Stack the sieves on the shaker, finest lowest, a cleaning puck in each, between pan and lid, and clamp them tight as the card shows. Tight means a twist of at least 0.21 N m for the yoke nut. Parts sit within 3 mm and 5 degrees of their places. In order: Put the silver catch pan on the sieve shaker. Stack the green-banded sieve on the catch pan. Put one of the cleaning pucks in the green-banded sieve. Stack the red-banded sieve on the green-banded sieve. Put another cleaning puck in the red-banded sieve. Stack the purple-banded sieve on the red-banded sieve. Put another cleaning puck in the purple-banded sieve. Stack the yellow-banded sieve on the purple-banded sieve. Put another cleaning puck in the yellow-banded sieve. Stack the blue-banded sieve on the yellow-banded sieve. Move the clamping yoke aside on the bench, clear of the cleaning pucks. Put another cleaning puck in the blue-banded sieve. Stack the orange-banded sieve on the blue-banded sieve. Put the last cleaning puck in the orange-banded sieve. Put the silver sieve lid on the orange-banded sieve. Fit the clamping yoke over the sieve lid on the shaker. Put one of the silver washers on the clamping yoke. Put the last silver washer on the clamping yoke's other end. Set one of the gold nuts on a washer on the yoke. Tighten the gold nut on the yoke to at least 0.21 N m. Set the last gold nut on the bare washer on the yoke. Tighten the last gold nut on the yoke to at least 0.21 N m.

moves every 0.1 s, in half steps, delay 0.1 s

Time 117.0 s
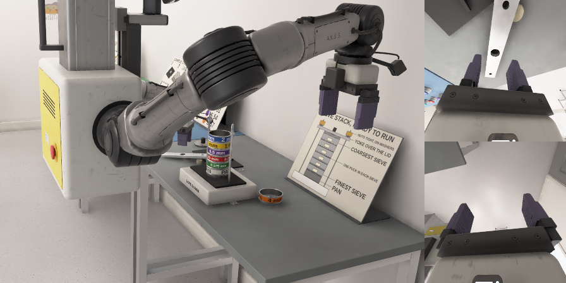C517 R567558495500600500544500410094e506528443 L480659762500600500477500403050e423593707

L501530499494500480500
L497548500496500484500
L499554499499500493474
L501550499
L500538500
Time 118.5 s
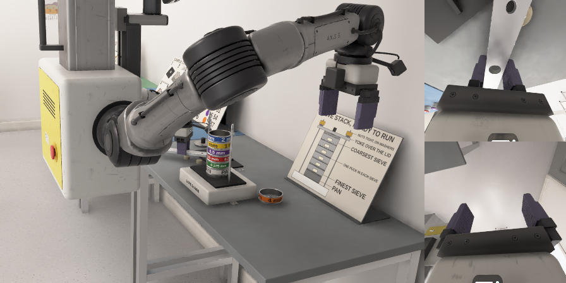C517 R567558495501600500544500410094e506528443 L479668762500600500476500403034e425597706

L483490486500528500500
L482500482500534500500
L483502480500536500500
L482504484500536500500
L482506484500536500500
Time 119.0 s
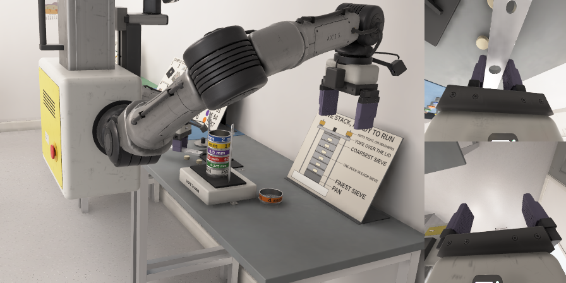C517 R567558495500600500544500410094e506528443 L475666758500600500452500412034e416594707

L483506483499536499500
L482506482499536499500
L480506483499536501500
L480504483499536501500
L480504483500534500500
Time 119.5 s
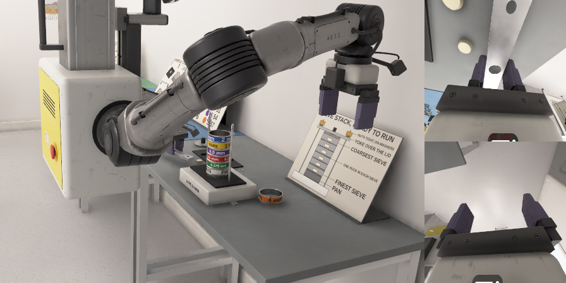C517 R567558495500600500544500410094e506528443 L470668753500600500426500433034e409593708

L480508483500532500500
L483518486500526500500
L490526490500518500500
L496532496500510500500
L499532499
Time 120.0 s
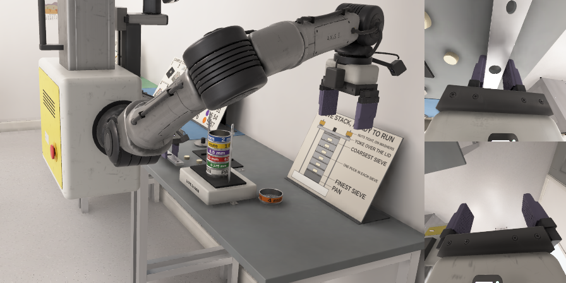C517 R567559495500600500544500410094e506528443 L466671749500600500411500454034e404593707

L500520500
hold
hold
hold
L500500500500500500516
Le500492500
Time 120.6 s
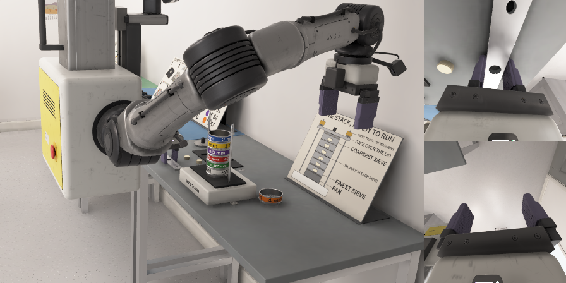C517 R567558495500600500544500410094e506528443 L466676749500600500410500456034e405595707

hold
hold
L500500500
hold
L500498500
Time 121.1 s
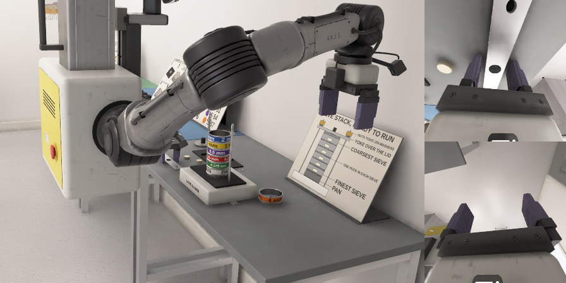C517 R567559495500600500544500410094e506528443 L466676749500600500410500456050e405594707

L500486500
L501472501
L507468501500492500500
L510472501500484500492
L516478501500476500500
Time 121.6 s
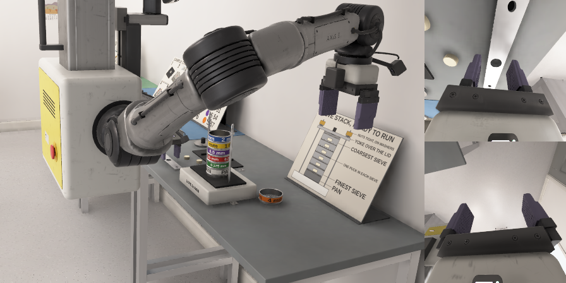C517 R567559495500600500544500410094e506528443 L467671749500600500412500452050e404593707

L520484503500470500500
L525490503500466500500
L528492503500464500500
L527492502500464500500
L525494503500464500500
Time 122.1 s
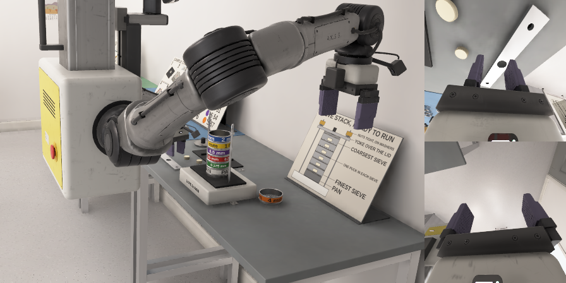C517 R567558495500600500544500410094e506528443 L473667750500600500429500429042e408593708

L525496503500464500500
L525498503500464500500
L525498503500462500500
L524498502500462500500e525498500
L524498502501464501500
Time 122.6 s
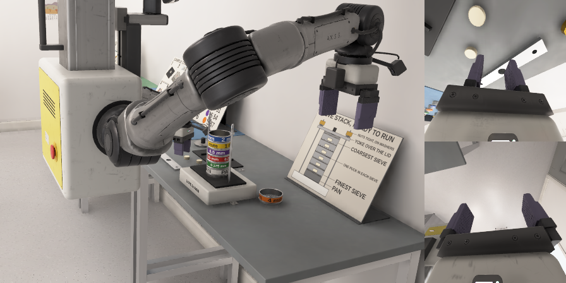C517 R567559495500600500544500410094e506528443 L479666751500600499457500410042e414594708

L525498503501464501500
L525498503500464500500
L524498502500464500500
L524498502500462500500
L525498503500462500500
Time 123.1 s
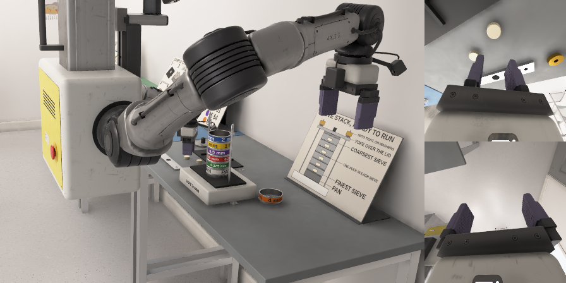C517 R567558495500600500544500410094e506528443 L486666751500600500489500401042e421594707

L525496503500464500500
L524496502500464500500
L524498502500464500500
L524498502500464500500
L524498502501466499500
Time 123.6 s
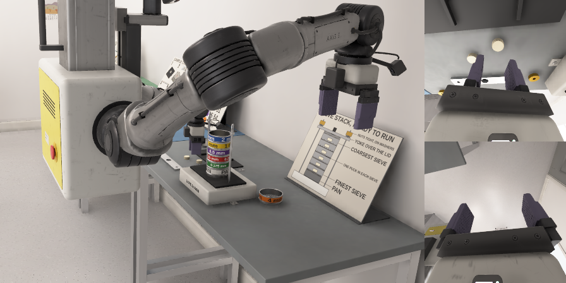C517 R567559495500600500544500410094e506528443 L492665752500600499523499403042e428596706

L521496502501468499500e523496497
L516498501500476500500
L510498501500484500500
L506500500500492500500
hold
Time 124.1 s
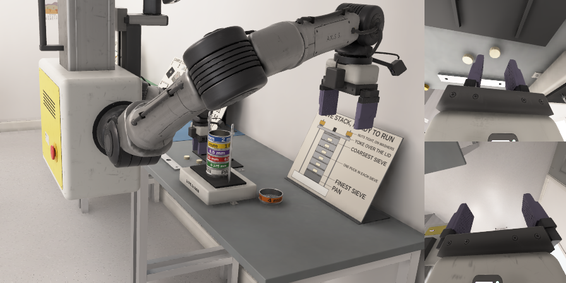C517 R567558495500600500544500410094e506528443 L497664752500600500544500410042e434595705

hold
L499512501
L499526501
L499538499
L499544499501500501477
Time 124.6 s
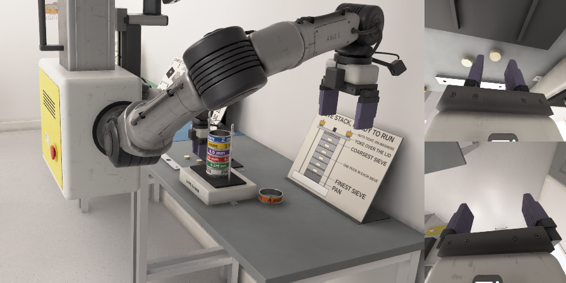C517 R567559495500600500544500410094e506528443 L496668752500600500545500410042e435597704

L500540500
L500530500
L500516500
hold
hold
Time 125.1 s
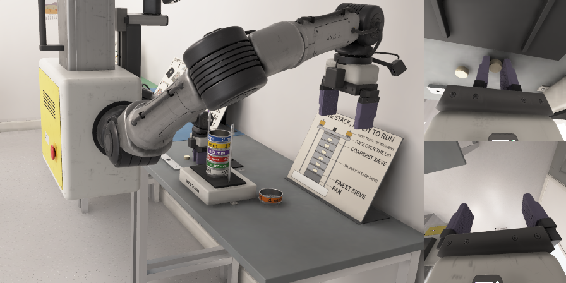C517 R567558495500600500544500410094e506528443 L496676752500600500545500411023e438602702

hold
L500502500500500500494
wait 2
L500484500
L501464499
L506434494
L510414484e472450517
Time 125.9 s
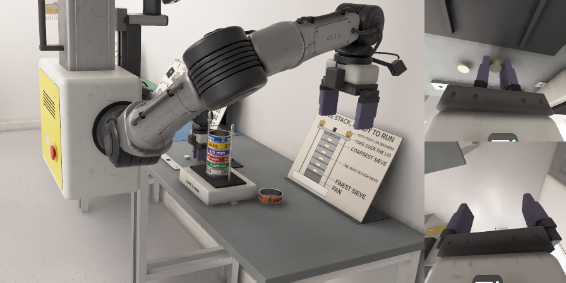C517 R567559495500600500544500410094e506528443 L496671752500600501545501410023e436600703

L519402470499502499500e470446515
L527404456e482452513
L536410445499502501500
L540414438499502501500
L541420431
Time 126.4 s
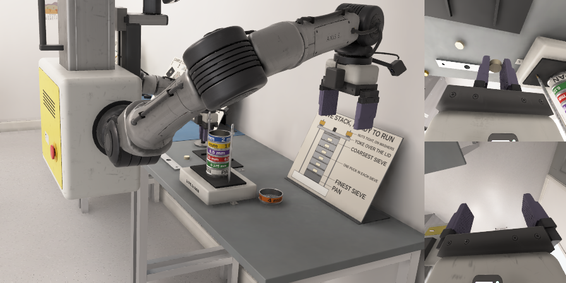C517 R567559495500600500544500410094e506528443 L503646742500600500543500410023e430588706

L543424427500502500500
L543430421
L544434417e523470497
L540440412e521474496
L536444408e523478494
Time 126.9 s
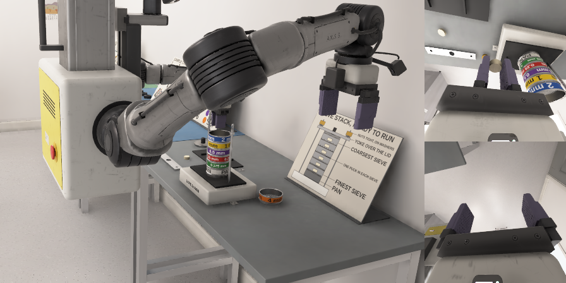C517 R567559495500600500544500410094e506528443 L514627721500600501542501409023e433580706

Re500496500 L523454401e516480496
L509466395e511484497
L492480395499498501500e497490500
L481492401497496500500
L478504421
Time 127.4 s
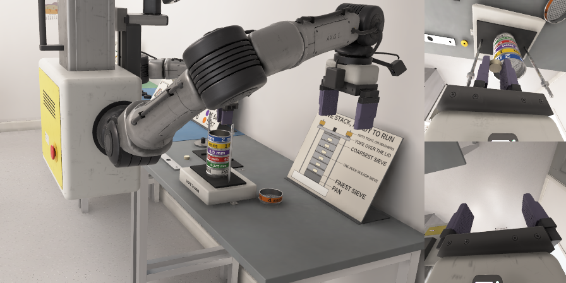C517 R567559495500600500544500410094e506528443 L517618695500600501543501410023e436575705

L482514442
L490526470499498501500
L497536489
L500542497500500500500
L500540500
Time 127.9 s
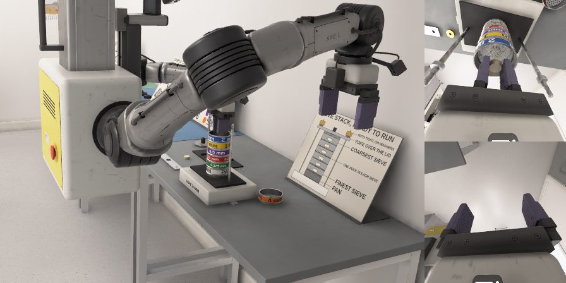C517 R567558495500600500544500410094e505528443 L514624684499600500545500411023e435577706

L500526500
hold
hold
L500502500500500500515
L500502500500500500508
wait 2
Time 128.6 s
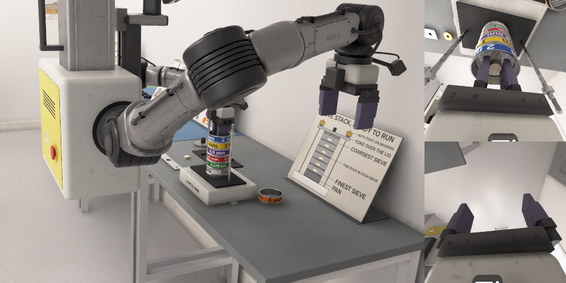C517 R567559495500600500544500410094e505528443 L514628684500600500545500410023e435580706

hold
hold
L500490500
L500474500
L497460500
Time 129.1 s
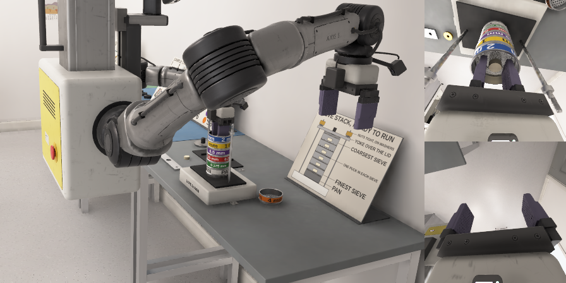C517 R567558495500600500544500410094e505528443 L513627684500600500544500410031e435580706

L493458499
L476464487500500500540
L449470474500500500540e460484508
L424478463500502500540e441488511
L407484454499502501540e429494511
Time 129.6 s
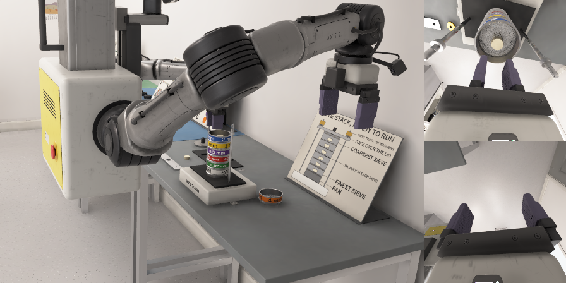C517 R567558495501600500544500410094e506527443 L506617681500600500544500410031e430576707

L403490450499502501540e429498508
L404490452500502500540e429498505
L417494459499500501540e442496501
L439496470499500501538
L465498481
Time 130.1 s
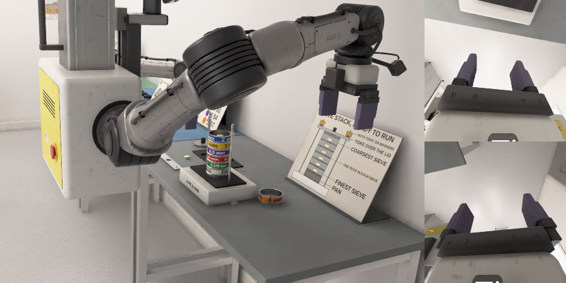C517 R567559495500600500544500410094e506528443 L483615669500600500543500410069e413575709

hold
hold
hold
hold
B500500497
B500500489
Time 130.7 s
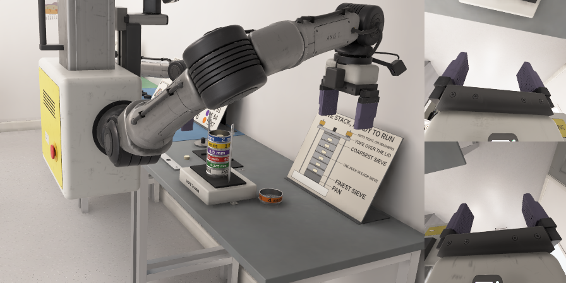C517 R567558495500600500544500410094e506527443 L480615668500600500543500410094e410575709

B500500477
B500501464
B500501453
B500501443
B500501435
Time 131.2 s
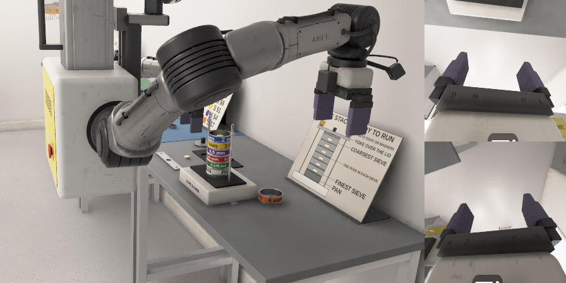C517 R560559482501600500535500406094e494527436 L490615662500600500534500406094e424575710

B500501428
B500501423
B500501420
B499502420
B499502422
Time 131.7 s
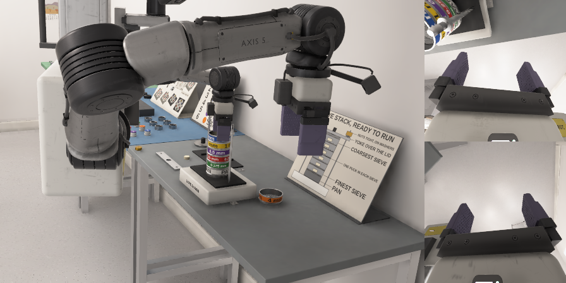C517 R535559451501600500509500400094e459528424 L515615643500600500508500400094e464575706

B500501425
B500501430
B499501438
B499501447
L497500503 B500500458
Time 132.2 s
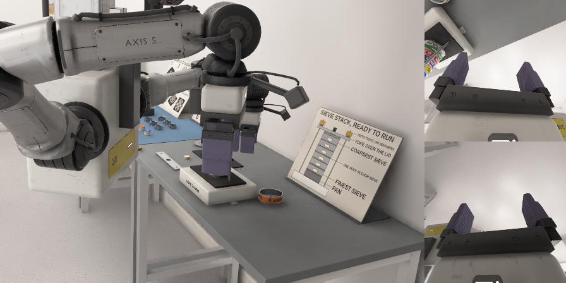C517 R503558427501600500483500401094e422528421 L534614617500600500481500402094e501575692

B500500469
B500500482
hold
hold
hold
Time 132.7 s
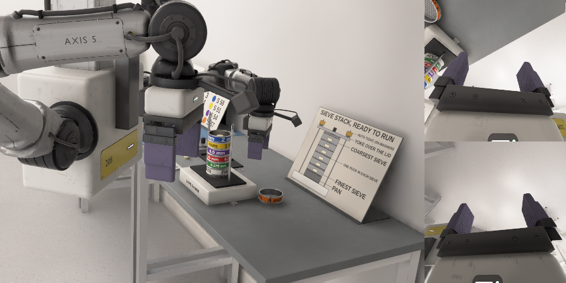C517 R489558420501600500473500404094e409528422 L539615607500600500472500404094e514575684

hold
hold
L504510513
L510522527
L517538548
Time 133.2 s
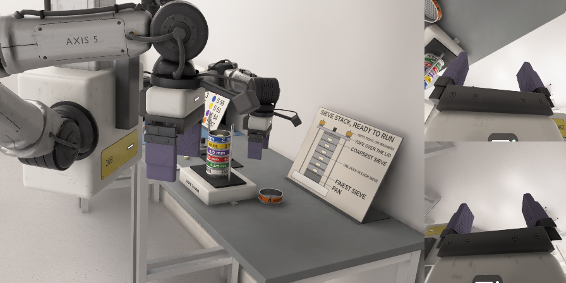C517 R490558420501600500473500404094e409527422 L539615608500600500472500404094e513575685

L524552564500502500500
L528562576
L531566582
L531568585500502500500
L529568584
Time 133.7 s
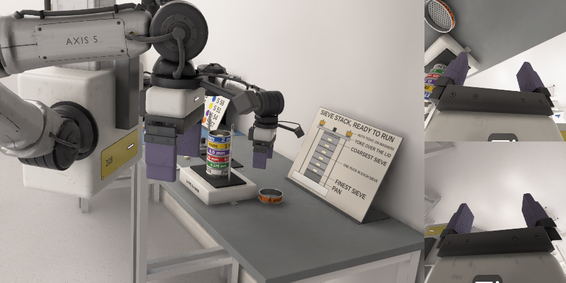C517 R490558420501600500473500404094e409527422 L546629625500600500471500404094e502580694

L529566584
L529566584501502499500
L529568584
L531566582
L529564578
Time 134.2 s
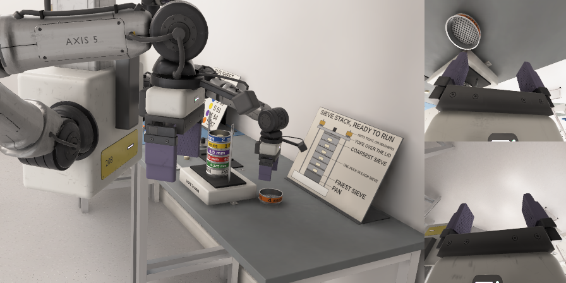C517 R490559420501600500473500404094e409527422 L554647647500600500469500405094e493582698

L527558572500502500500
L520544554
L513530535
L507514516
L503504506
